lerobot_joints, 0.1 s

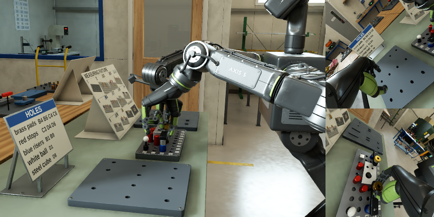R joints 104 -23 -116 45 118 -115 173, 450 65 83, 1 -1 -100, -38 -92 0, 23, tips 16 27 124, 24 65 126, 6 65 125, -10 43 56, -22 42 51. L joints 82 89 -65 117 85 -71 20, 423 385 156, 0 0 -100, -99 17 0, 28, tips 15 -17 124, 15 -77 125, 6 -43 75, -10 -40 66, -22 -39 60. Torso joints 407. Base. Camera 296 1172 399, 14 -96 -22, -99 -15 2
{"right_j1.pos": 104.3, "right_j2.pos": -22.8, "right_j3.pos": -116.4, "right_j4.pos": 45.0, "right_j5.pos": 117.9, "right_j6.pos": -114.9, "right_j7.pos": 173.4, "right_grip.pos": 24, "right_thumb_x.pos": 16.3, "right_thumb_y.pos": 27.4, "right_thumb_z.pos": 124.0, "right_index_x.pos": 24.1, "right_index_y.pos": 64.9, "right_index_z.pos": 125.6, "right_middle_x.pos": 5.6, "right_middle_y.pos": 65.4, "right_middle_z.pos": 124.6, "right_ring_x.pos": -9.8, "right_ring_y.pos": 42.8, "right_ring_z.pos": 55.7, "right_little_x.pos": -22.0, "right_little_y.pos": 41.6, "right_little_z.pos": 51.0, "left_j1.pos": 82.2, "left_j2.pos": 88.8, "left_j3.pos": -64.8, "left_j4.pos": 117.4, "left_j5.pos": 85.3, "left_j6.pos": -70.6, "left_j7.pos": 20.1, "left_grip.pos": 29, "left_thumb_x.pos": 15.1, "left_thumb_y.pos": -17.0, "left_thumb_z.pos": 124.4, "left_index_x.pos": 15.4, "left_index_y.pos": -76.9, "left_index_z.pos": 125.2, "left_middle_x.pos": 6.2, "left_middle_y.pos": -43.4, "left_middle_z.pos": 74.5, "left_ring_x.pos": -9.6, "left_ring_y.pos": -40.3, "left_ring_z.pos": 65.7, "left_little_x.pos": -21.6, "left_little_y.pos": -39.3, "left_little_z.pos": 59.5, "t1.pos": 407.1, "forward.pos": 0.0, "left.pos": 0.0, "turn_left.pos": 0.0}

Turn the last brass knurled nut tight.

{"right_j1.pos": 104.5, "right_j2.pos": -23.1, "right_j3.pos": -117.1, "right_j4.pos": 44.8, "right_j5.pos": 118.6, "right_j6.pos": -114.6, "right_j7.pos": 173.0, "right_grip.pos": 8, "right_thumb_x.pos": 18.4, "right_thumb_y.pos": 49.5, "right_thumb_z.pos": 116.0, "right_index_x.pos": 21.7, "right_index_y.pos": 50.9, "right_index_z.pos": 120.6, "right_middle_x.pos": 5.6, "right_middle_y.pos": 56.3, "right_middle_z.pos": 120.6, "right_ring_x.pos": -10.8, "right_ring_y.pos": 42.5, "right_ring_z.pos": 55.7, "right_little_x.pos": -21.3, "right_little_y.pos": 40.8, "right_little_z.pos": 51.3, "left_j1.pos": 82.2, "left_j2.pos": 88.9, "left_j3.pos": -64.9, "left_j4.pos": 117.3, "left_j5.pos": 85.4, "left_j6.pos": -70.5, "left_j7.pos": 20.0, "left_grip.pos": 29, "left_thumb_x.pos": 15.1, "left_thumb_y.pos": -16.6, "left_thumb_z.pos": 124.3, "left_index_x.pos": 15.5, "left_index_y.pos": -77.8, "left_index_z.pos": 124.8, "left_middle_x.pos": 6.2, "left_middle_y.pos": -43.4, "left_middle_z.pos": 74.6, "left_ring_x.pos": -9.7, "left_ring_y.pos": -40.2, "left_ring_z.pos": 65.7, "left_little_x.pos": -21.4, "left_little_y.pos": -39.4, "left_little_z.pos": 59.5, "t1.pos": 407.1, "forward.pos": 0.1, "left.pos": -0.1, "turn_left.pos": 0.0}
